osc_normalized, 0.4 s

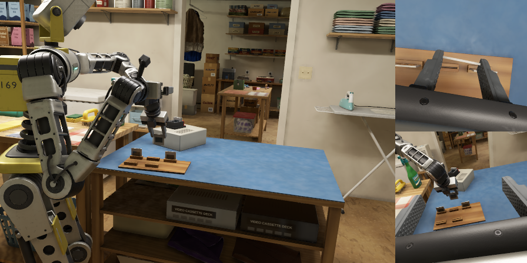R 356 -119 1161, 39 92 -7, 92 -39 1, 110. L 424 302 909, 25 41 -88, 88 -46 3, 49. Base. Camera 262 -1207 1280, 22 95 -22, 98 -21 5

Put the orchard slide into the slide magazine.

[0.000, 0.000, 0.000, 0.000, 0.000, 0.000, -1.00, 0.192, 0.536, 0.152, -0.017, -0.033, -0.159, 0.16, 0.000, 0.000, 0.000]
